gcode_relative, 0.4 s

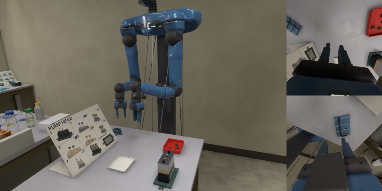R 303 -119 125, 0 0 -100, 85 -53 0, 47. L 360 120 176, 0 -1 -100, 2 100 -1, 28. Base. Camera 1167 972 659, -69 -67 -26, -69 72 -4

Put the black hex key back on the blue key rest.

M2
